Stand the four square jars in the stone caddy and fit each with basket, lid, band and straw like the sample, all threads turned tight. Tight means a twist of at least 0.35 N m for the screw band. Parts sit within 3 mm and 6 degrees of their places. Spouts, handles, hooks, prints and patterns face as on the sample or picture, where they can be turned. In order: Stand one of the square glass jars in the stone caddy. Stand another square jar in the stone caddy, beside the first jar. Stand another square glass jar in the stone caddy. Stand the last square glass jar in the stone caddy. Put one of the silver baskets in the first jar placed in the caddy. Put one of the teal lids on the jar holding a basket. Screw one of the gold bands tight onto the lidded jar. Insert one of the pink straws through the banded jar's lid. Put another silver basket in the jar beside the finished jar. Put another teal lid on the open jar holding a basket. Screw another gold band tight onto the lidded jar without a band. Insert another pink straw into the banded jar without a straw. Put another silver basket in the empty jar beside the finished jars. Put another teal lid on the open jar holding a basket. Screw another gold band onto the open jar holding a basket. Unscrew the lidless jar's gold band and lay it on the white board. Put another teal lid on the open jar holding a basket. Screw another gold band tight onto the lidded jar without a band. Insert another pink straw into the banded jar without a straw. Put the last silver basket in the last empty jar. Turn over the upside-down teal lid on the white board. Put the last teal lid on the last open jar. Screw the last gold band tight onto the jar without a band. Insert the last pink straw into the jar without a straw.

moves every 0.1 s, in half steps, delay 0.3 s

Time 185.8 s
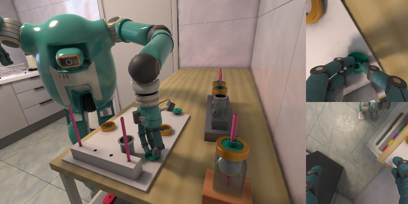C522 R371510373500600500597500524126t500425646i512574647m488574647e301447398 L490577350499600501548501412009t500516646i512488646m488491647e504505422

L501496502t500496499i500503499m500504499
L505476503
L511454507
L532436521t500496498
L557428538
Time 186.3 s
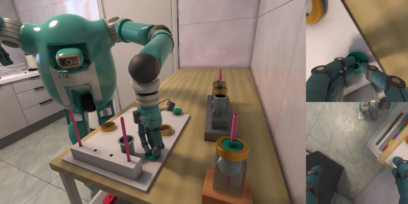C522 R371510373500600500597500524126t500425646i512574647m488574647e301447398 L491575350499600501548501412007t500514645i512489646m488491647e505504422

L580430552
L591442561
L598456567
L599462566
L602468568
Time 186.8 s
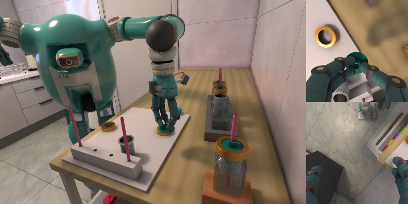C522 R371510373500600500597500524126t500425646i512574647m488574647e300447398 L507558361500600500548500412007t500514645i512489646m488491647e518494435

L604470569
L604474569
L603478570
L594486564
L582494553
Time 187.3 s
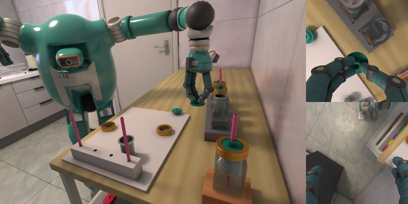C522 R371510373500600500597500524126t500425646i512574647m488574647e300447398 L534549380499600500548501412007t500514645i512489646m488491647e529488454

L562508541
L540516525
L519512513
L505504503
hold
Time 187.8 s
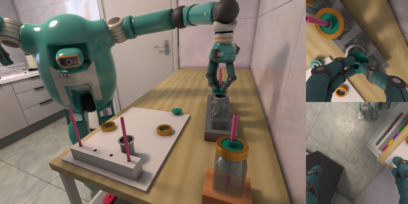C522 R371510373500600500597500524126t500425646i512574647m488574647e300447398 L554549393499600500548501412007t500514645i512489646m488491647e532486464

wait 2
L500506500
L500510500
L498512501
L498510501
L500506500
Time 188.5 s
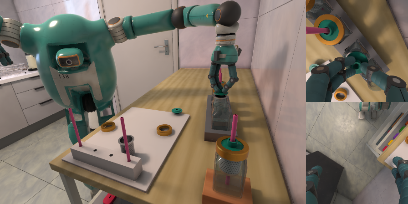C522 R371510373500600500597500524126t500425646i512574647m488574647e301447398 L554550393499600500548501412007t500514645i512489646m488491647e532487464

L500504500
hold
hold
hold
Lt500498499i500502499m500502499
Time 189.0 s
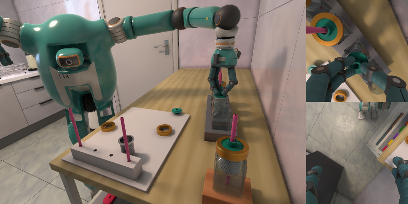C522 R371510373500600500597500524126t500425646i512574647m488574647e301447398 L554552393499600500548501412007t500514645i512489646m488491647e532488464

L500500500500498500500t500499500i500501500m500501500
Lt500501500i500498500m500498500
L500500500500502500500t500503500i500497500m500497500
L500500500500502500500t500504500i500496500m500496500
L500496500500498500500t500508500i500492500m500489500
L500480500500498500500i500491500m500489500
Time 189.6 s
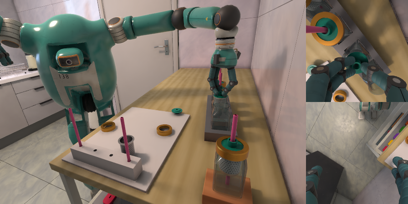C522 R371510373500600500597500524126t500425646i512574647m488574647e301447398 L554552393499600500548501413010t500515646i512488646m488490647e532487464

L500466500500502500500
L500474500t500502500
hold
hold
hold
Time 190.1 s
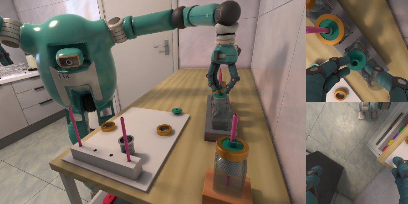C522 R371510373500600500597500524126t500425646i512574647m488574647e301447398 L554548393499600500548501412028t500523645i512478646m488478647e532486464

L484492497500496500500t500504500i500496500m500496500
L466486492500490500500t500513500i500488500m500487500
L441496486500482500500t500520500i500480500m500480500
L419514482500472500500e499494496
L405528478500466500500
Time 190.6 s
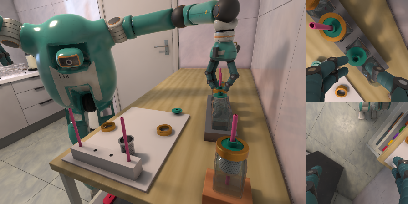C522 R371510373500600500597500524126t500425646i512574647m488574647e301447398 L551546393499600500551501414038t500528646i512473646m488473647e532485464

L398536478500464500500
L396544479500462500500
L398548478500460500500
L400552478501462502500
L405556478499462503500
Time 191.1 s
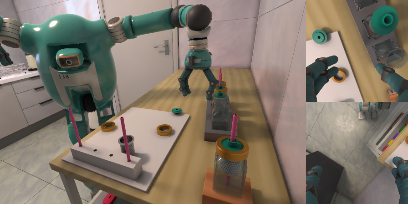C522 R371510373500600500597500524126t500425646i512574647m488574647e301447398 L526553387500600501574500433070t500544646i512457646m488457647e531487461

L423558483498466501500
L441558488500472500500
L464550493500482500500
L482540495500492500500
L495522497
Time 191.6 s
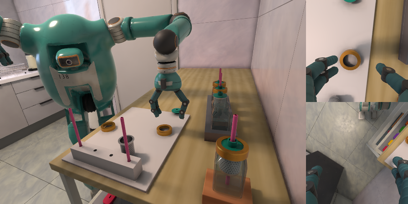C522 R371510373500600500597500524126t500425646i512574647m488574647e301447398 L504568382500600501592500460070t500544646i512457646m488457647e528495451

L500508500501498502500
hold
hold
L500514500t500496500i500504500m500504500
L501528502t500495500i500505500m500505500e497506497
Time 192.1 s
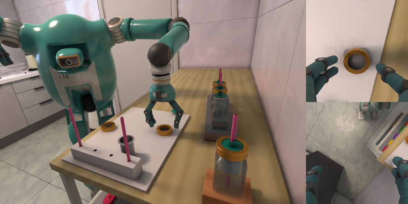C522 R371510373500600500597500524126t500425646i512574647m488574647e300447398 L501574382500600501593501464070t500544646i512457646m488457647e527498449

L501526502t500495500i500505500m500505500
L499514498t500495500i500505500m500505500
Lt500495500i500505500m500505500
L500502500t500495500i500505500m500505500
Lt500495500i500505500m500505500
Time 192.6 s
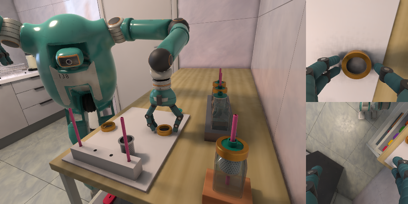C522 R371510373500600500597500524126t500425646i512574647m488574647e301447398 L501579382499600501593501464060t500539646i512462646m488462647e526500448

Lt500495500i500505500m500505500
Lt500500499i500499500m500505500
Lt500490498i500507499m500507499
Lt500479495i500515497m500514497
Lt500471491i500522495m500521494
L502496499
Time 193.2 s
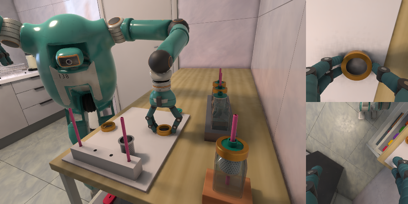C522 R371510373500600500597500524126t500425646i512574647m488574647e301447398 L501579382499600501593501464052t500535645i512466647m488467647e526500448

L509480501499494498500t500472490i500523494m500523493
L518460505497484499500m500523494
L541444510498456501500
L566434514501428502500
L584432519502410499500
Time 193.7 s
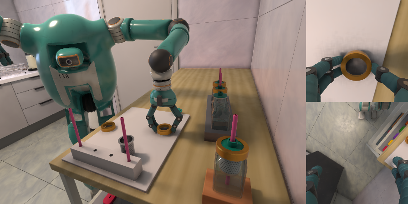C522 R371510373500600500597500524126t500425646i512574647m488574647e301447398 L503576382500600501594500467048t500532645i512467646m488468647e527498450

L591434521502404499500
L593436522500402500500
L595438522500402500500
L598442523500402500500
L598448523500404500500
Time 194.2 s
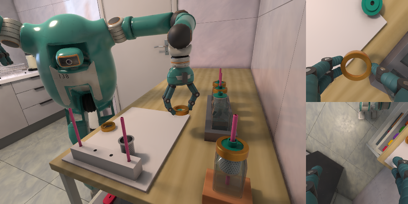C522 R371510373500600500597500524126t500425646i512574647m488574647e301447398 L522559387500600501592500538047t500532645i512467646m488468647e531488460

L595462522500412500500
L584478519500424500500
L561502512499446498500e499496498
L534520508501470497500
L514518504502488499500
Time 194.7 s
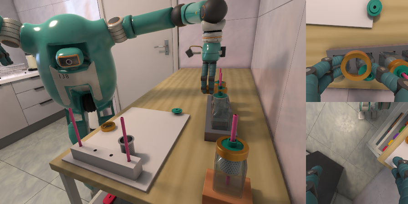C522 R371510373500600500597500524126t500425646i512574647m488574647e301447398 L548546393499600500530500595047t500532645i512467646m488468647e532484465

hold
hold
L497500499499500498500
hold
L500500500
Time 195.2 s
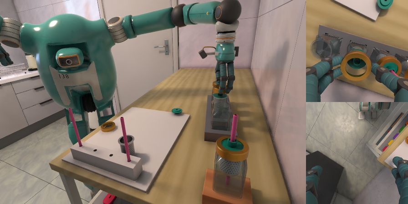C522 R371510373500600500597500524126t500425646i512574647m488574647e301447398 L554548394499600501510499600047t500532645i512467646m488468647e532484464

L503502501
L503506501500502500500
L501510502
L501512502
L500512500
